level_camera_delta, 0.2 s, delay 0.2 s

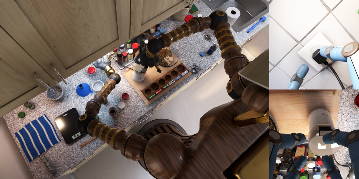R 106 1089 573, -10 99 14, -98 -12 18, 55, tips 0 -37 179, 37 0 179, 0 37 179, -38 0 179. L -262 1154 725, -58 -5 81, 82 -1 58, 41, tips 0 30 179, 143 0 160, 0 -31 179, -140 0 163. Base. Camera 1333, 3 94 34, 100 -3 0

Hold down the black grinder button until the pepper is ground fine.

R500500500500500500501t500500500i500500500m500500500r500500500 L526478427500500500497t500499500i503500498m500502500r493500494
